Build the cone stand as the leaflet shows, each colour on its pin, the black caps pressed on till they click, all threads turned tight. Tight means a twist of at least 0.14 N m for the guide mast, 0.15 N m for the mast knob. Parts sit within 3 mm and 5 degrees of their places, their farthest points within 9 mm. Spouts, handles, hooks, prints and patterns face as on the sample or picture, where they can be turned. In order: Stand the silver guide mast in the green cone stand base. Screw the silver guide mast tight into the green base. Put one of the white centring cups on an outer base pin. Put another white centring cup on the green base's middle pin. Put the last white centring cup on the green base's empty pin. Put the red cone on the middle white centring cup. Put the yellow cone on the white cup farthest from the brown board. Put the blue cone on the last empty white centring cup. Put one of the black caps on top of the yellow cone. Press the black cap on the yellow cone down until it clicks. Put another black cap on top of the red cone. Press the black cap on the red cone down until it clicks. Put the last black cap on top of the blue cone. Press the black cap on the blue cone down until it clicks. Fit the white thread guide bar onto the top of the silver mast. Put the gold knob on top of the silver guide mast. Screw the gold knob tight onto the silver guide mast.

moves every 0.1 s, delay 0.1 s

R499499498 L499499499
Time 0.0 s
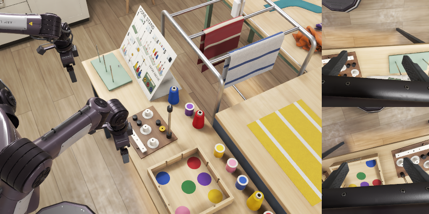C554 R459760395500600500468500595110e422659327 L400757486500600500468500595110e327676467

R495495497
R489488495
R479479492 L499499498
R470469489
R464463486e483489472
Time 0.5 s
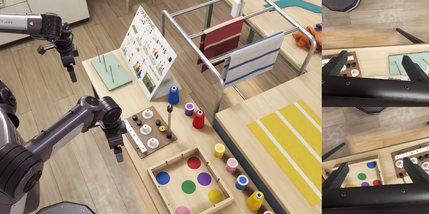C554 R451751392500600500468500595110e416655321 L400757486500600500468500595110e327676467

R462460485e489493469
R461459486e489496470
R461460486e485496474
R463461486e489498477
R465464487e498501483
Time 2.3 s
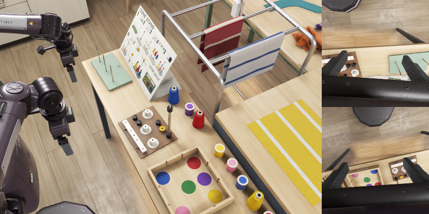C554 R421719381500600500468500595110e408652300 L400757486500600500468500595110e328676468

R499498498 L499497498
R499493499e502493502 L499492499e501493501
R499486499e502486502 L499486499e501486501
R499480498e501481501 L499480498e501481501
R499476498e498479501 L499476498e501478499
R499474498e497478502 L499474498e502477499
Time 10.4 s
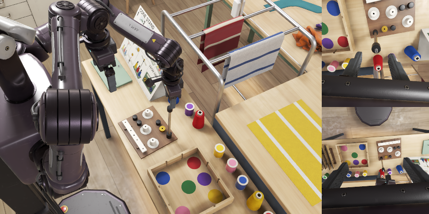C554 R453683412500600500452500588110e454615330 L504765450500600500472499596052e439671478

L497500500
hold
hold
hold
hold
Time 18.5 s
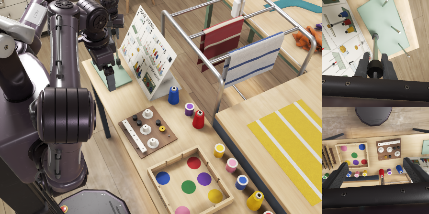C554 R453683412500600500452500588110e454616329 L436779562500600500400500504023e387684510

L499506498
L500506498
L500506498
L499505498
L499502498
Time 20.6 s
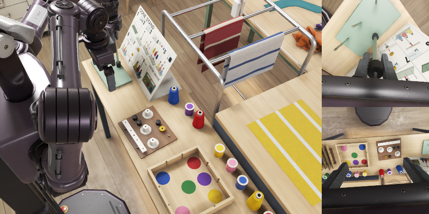C554 R453683412500600500452500588110e454616329 L436783562500600500555500583023e389686510

L499499499500555500500
L499499499500555500500e506502499
L499499499500555500500
L499499499500555500500e505503500
L499499499500555500500
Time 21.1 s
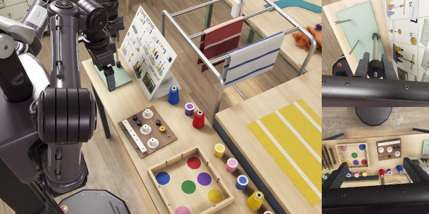C554 R453683412500600500452500588110e454616329 L436783562500600500600500494023e389686510

L499499499500555500500e505502499
L500499499500555500500
L500499499500555500500e505503500
L500499499500555500500
L500499498500555500500e504501501
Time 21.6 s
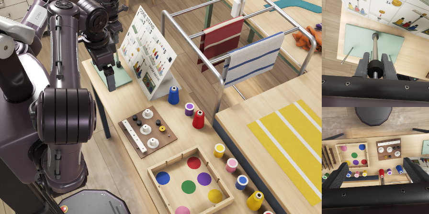C554 R453683412500600500452500588110e454616329 L436784562500600500545500411023e389686510

L500499498500555500500
L500499498500555500500e504500501
L500499498500555500500
L500499498500551500500
L500499497500532500500
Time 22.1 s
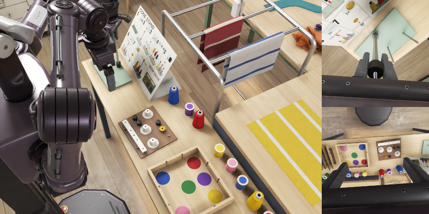C554 R453683412500600500452500588110e454616329 L436784562500600500446500416023e390684510

hold
hold
hold
L499500497500500500511
hold
hold
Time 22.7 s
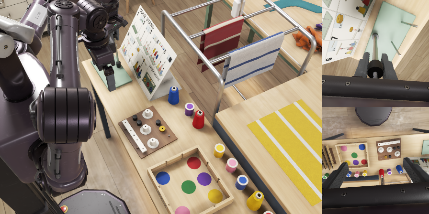C554 R453683412500600500452500588110e454616329 L436784562500600500431500427023e390684510

hold
L499499499500496500500
L499498499500476500500
L499498499500454500500
L498498499500444500500
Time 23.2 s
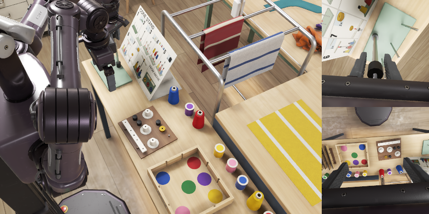C554 R453683412500600500452500588110e454616329 L436784562500600500452500413034e390686510

L499498498501443500500
L499498498501443500500
L499498498500443500500
L499498499500443500500
L499499498500443500500
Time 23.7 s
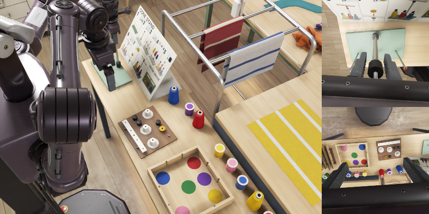C554 R453683412500600500452500588110e454616329 L436783562500600500555500417034e388690510

L499499498500443500500
L499499498501443500500
L499499498501443500500e502503500
L500499498500443500500
L500498498500443500500
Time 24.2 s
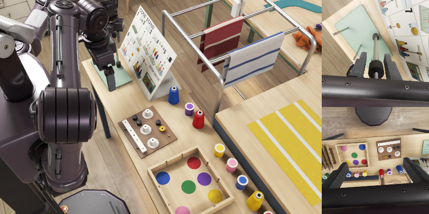C554 R453683412500600500452500588110e454616329 L435784562500600500599500511034e387693510

L500499498500443500500
L499499498500443500500e503503498
L499499497500443500500
L499498498500443500500e504501499
L499499498500443500500
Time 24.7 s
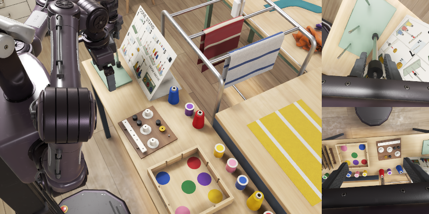C554 R453683412500600500452500588110e454616329 L436784562500600500537500593034e387694510

L500498498500443500500e505500499
L499499498500443500500
L500498498500443500500e505500499
L499499497500443500500
L500498498500443500500e504501499
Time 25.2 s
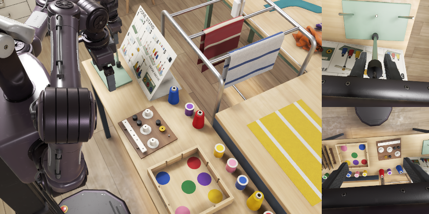C554 R453683412500600500452500588110e454615329 L436783562500600500435500576034e387695510

L498499498500446500479e504499500
L500498498500467500500
L499499498500489500500
hold
hold
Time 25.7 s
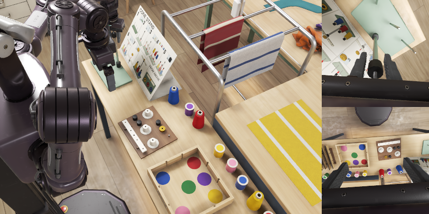C554 R453683412500600500452500588110e454616329 L436784562500600500403500523028e387694510

hold
L499498498500504500500
L499498498501524500500
L499499498501546500500
L499499498500555500500
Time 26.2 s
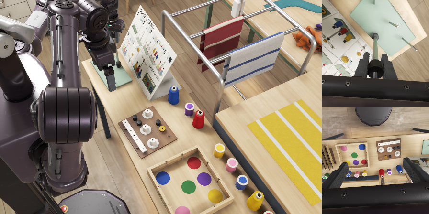C554 R453683412500600500452500588110e454616329 L436784562500600500412500547023e387694510

L499499498500557500500e506493499
L499499498500557500500
L499499498500557500500
L499499498500557500500
L499499498500557500500
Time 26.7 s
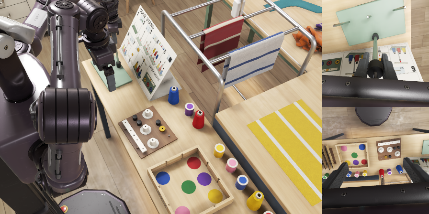C554 R453683412500600500452500588110e454616329 L436784562500600500501500600023e388690510

L498499498500557500500
L499499498500557500500e506493498
L499499498500557500500
L499499499500557500500
L499499499500557500500
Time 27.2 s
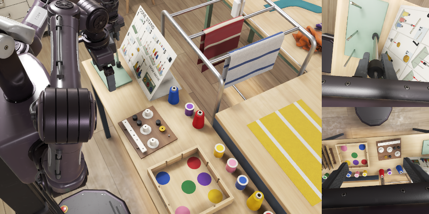C554 R453683412500600500452500588110e454616329 L436784562500600500589500546023e389686510

L499499499500557500500e504501501
Re500499503 L499499499500557500500
L499499499500557500500e504501501
L499499499500557500500e504505500
L499499499500557500500
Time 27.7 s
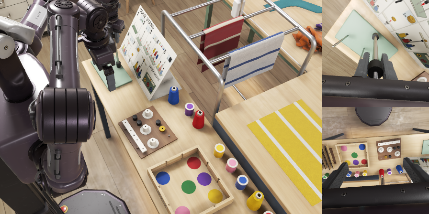C554 R453683412500600500452500588110e454616329 L436784562500600500582500442023e389686510

L499499498500557500500e504501500
L499499498500557500500
L499499498500557500500e504501499
L499499498500558500500e503505501
L499499498500557500500
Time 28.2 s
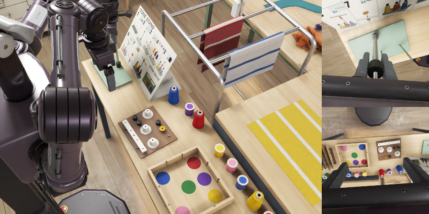C554 R453683412500600500452500588110e454616329 L436784562500600500487500401023e389686510

L499499498500553500500
L499499498500533500500
L499499498500512500500
hold
hold
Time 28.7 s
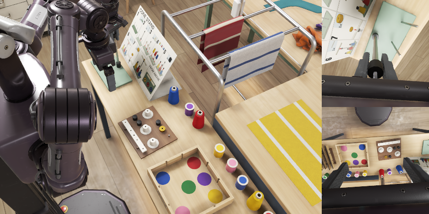C554 R453683412500600500452500588110e454616329 L436784562500600500431500428023e389685510

L499499498500499500511
hold
L499499498500500500500
hold
hold
